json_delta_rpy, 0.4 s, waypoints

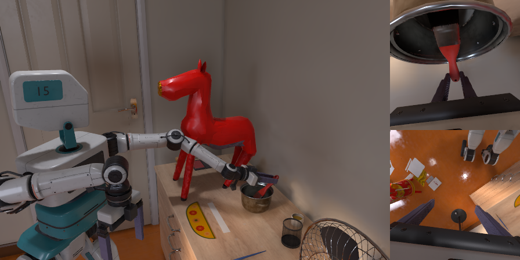R 516 -241 322, 0 0 -100, 0 100 0, 128. L 732 634 147, 65 67 -35, -71 70 2, 31. Camera 1031 -807 980, -42 83 -37, 89 45 -1

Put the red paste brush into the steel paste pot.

{"right": {"position": {"x": -0.1, "y": 0.0, "z": -0.1}}, "left": {"position": {"x": -0.6, "y": -0.8, "z": -4.0}, "grip": 0.21}}
